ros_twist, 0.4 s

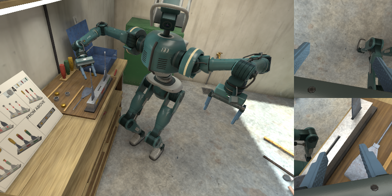R 366 -305 893, 17 71 -69, 96 -26 -4, 56. L 310 471 1043, 0 0 -100, 0 -100 0, 110. Base. Camera 937 474 1481, -68 -40 -61, -59 80 13

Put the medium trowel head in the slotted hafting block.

right_twist: {linear: {x: 0.080, y: 0.016, z: -0.020}, angular: {x: -0.49, y: 0.23, z: -0.50}}
right_gripper: {position: 0.056}
left_twist: {linear: {x: 0.000, y: 0.000, z: 0.000}, angular: {x: 0.00, y: 0.00, z: 0.00}}
left_gripper: {position: 0.110}
cmd_vel: {linear: {x: 0.000, y: 0.000}, angular: {z: 0.000}}
